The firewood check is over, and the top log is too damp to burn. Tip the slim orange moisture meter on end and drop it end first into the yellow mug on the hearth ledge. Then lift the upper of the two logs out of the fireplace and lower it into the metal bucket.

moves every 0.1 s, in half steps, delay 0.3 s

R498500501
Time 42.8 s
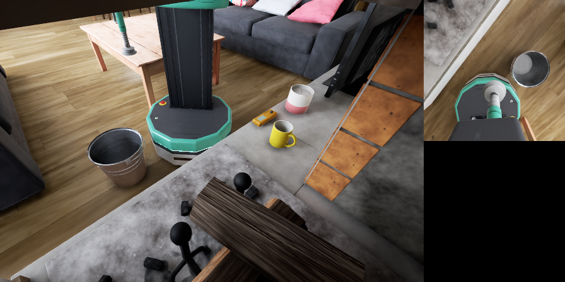C545 R437555404500600500400500507040e454432459

hold
R498506501e500508500
R500514500e501516502
R500524500e501524502
R498530501e501530502
R498538501e500538500
R499544503e499544498
R500550500e498546496
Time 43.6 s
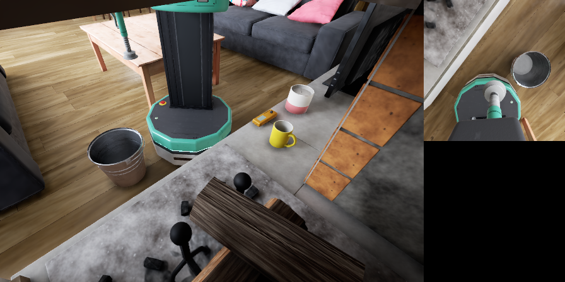C545 R437560404500600500400500507040e454436459

R498552501e498546496
R498546501e499544498
R499540503e501542502
R501542502e500542500
R500540500e500542500
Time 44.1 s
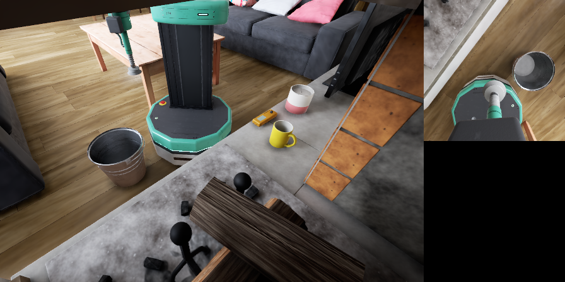C545 R437572404500600500400500507040e454446458

R498540501e500542500
R498540501e501542502
R499542503e500542500
R500542500e500542500
R498540501e500542500
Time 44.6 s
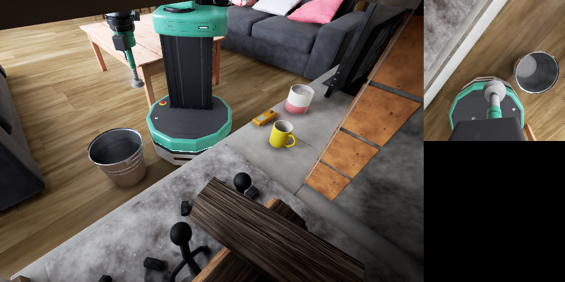C545 R437583404500600500400500507040e454457458

R498542501e500542500
R498540501e500540500
R501540502e500540500
R500540500e500540500
R500540500e500540500
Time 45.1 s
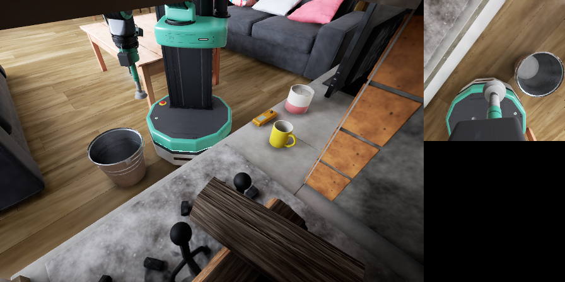C545 R437594404500600500400500507040e454468458

R498538501e500540500
R499538503e501538502
R499536503e501538502
R500538500e501538502
R500540500e500540500
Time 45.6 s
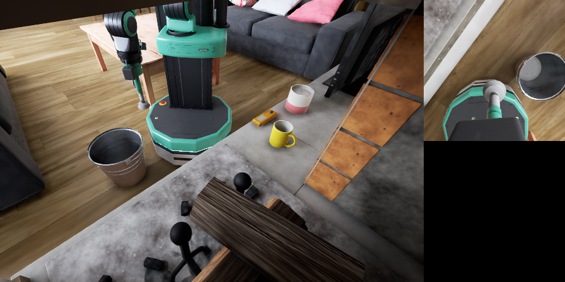C545 R437605404500600500400500507040e454479458

R498538501e500540500
R498538501e500540500
R498538501e500540500
R500540500e500540500
R500538500e501538502
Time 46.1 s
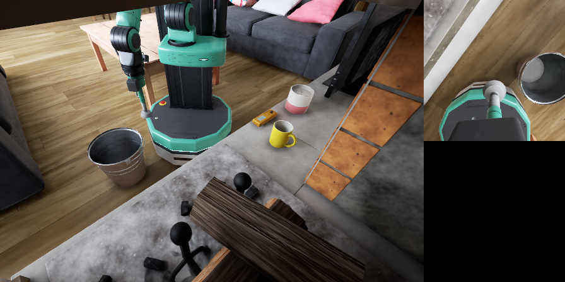C545 R437616404500600500400500507040e454492458

R500538500e501540502
R499538503e501540502
R499540503e500540500
R498540501e499540498
R500536500e500538500
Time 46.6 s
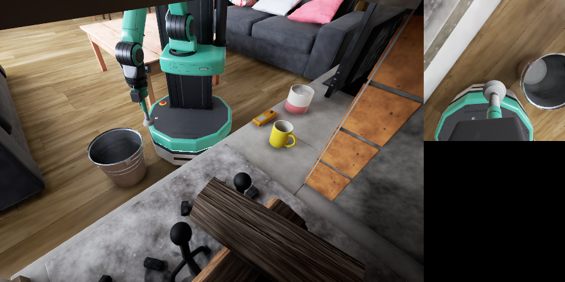C545 R437626404500600500400500507040e454500458

R500530500e502536504
R500522500e502530508
R498516501e502520504
Re501510502
hold
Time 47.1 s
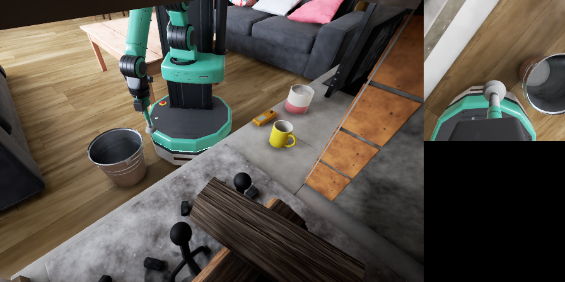C545 R437636404500600500400500507040e454512459

hold
R500500500
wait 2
R509500505500498500500
R521498508500494500500
R545494512500488500500
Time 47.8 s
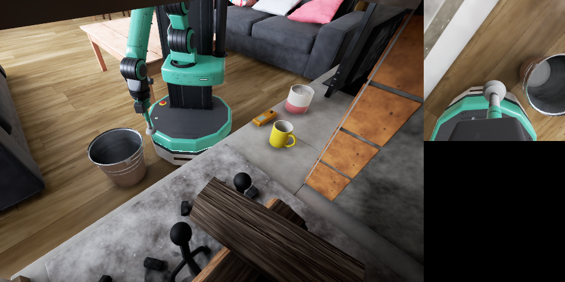C545 R437636404500600500400500507040e454513459

R569492518500480500500
R587490525500474500500
R597490527499470498500
R602490529499468498500
R602490529501466497500
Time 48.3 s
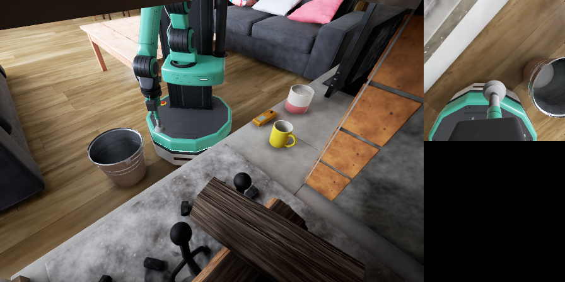C545 R451635408499600500400499493040e460510463

R602488529501464497500
R602490529501464497500
R602492529501464497500
R600494528501462497500
R602494527501462497500
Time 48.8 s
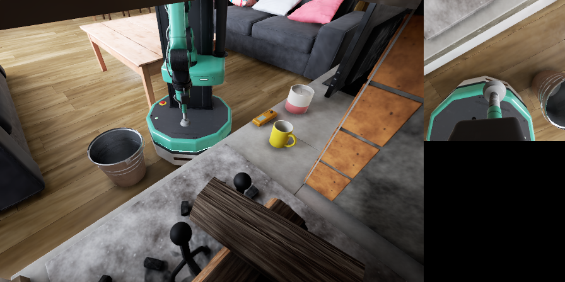C545 R476633415499600499406499466040e468507470

R602496527501464497500
R604498528501464497500
R602500529501464497500
R602502529501466497500
R604504528502468499500
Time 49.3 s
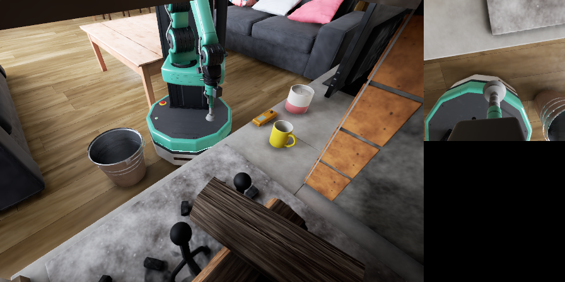C545 R503631423499600499423499437040e477507473

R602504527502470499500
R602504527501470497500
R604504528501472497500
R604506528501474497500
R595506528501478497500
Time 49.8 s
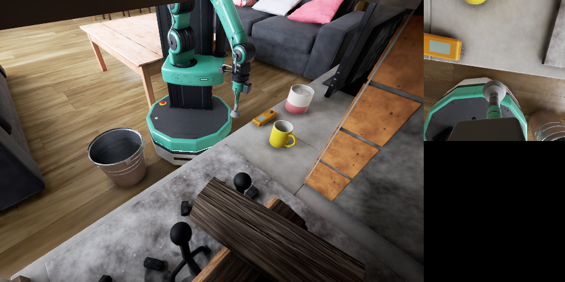C545 R531632430499600500445499417040e488510472

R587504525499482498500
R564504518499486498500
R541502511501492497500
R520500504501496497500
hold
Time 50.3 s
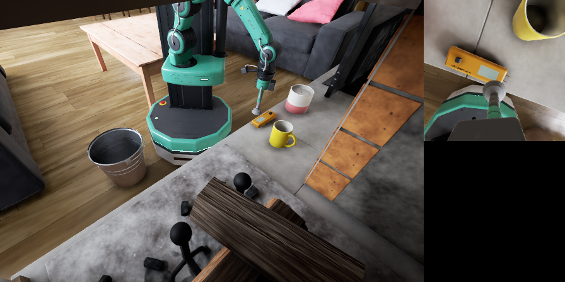C545 R557634438499600500464499407040e504517471

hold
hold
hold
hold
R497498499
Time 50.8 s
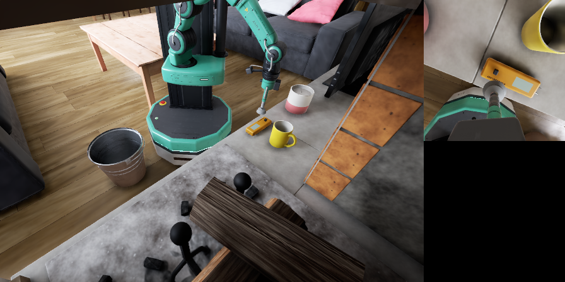C545 R560634439500600500466500406040e506517471

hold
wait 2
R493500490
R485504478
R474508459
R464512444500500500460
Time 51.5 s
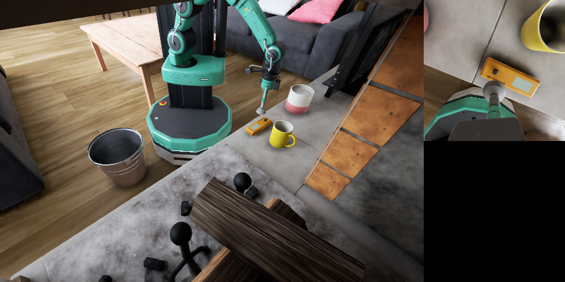C545 R559634438500600500466500406040e505517471

R460520435
R462526438
R476534463
R489538487
R499532498
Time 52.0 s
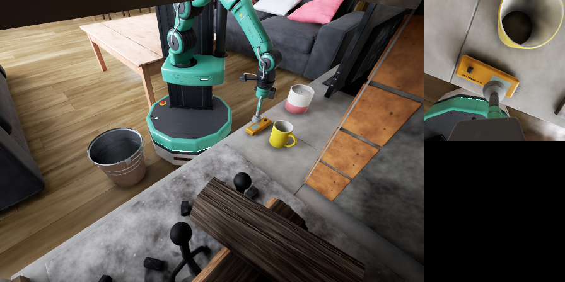C545 R552638425500600500466500406000e504519465

R500522500
R500510500
hold
hold
R498492501
